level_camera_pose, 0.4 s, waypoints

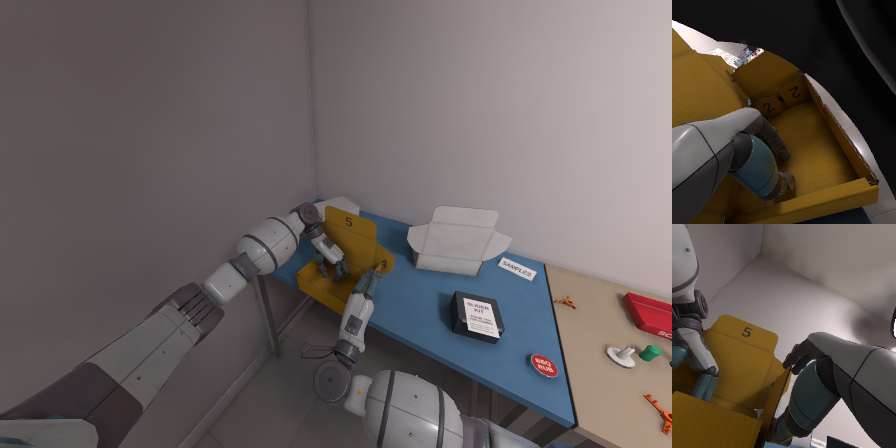R 92 544 475, 39 32 87, 27 -94 22, 94, tips 20 1 153, 30 116 155, 6 116 155. L -22 644 637, -1 100 0, -90 -1 44, 22, tips 22 -38 153, 30 -79 154, 6 -82 154. Base. Head 15 33. Camera 1547, 0 54 84, 100 0 0
R523636369539532587527406522094t500500500i500500500m500500500 L494661409499600500410499544022t500500500i500500500m500500500 B500500500 E500500

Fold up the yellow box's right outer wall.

R524636369538531587533407518094t502500500 L494663409499600500410499544026t499503500i500498501
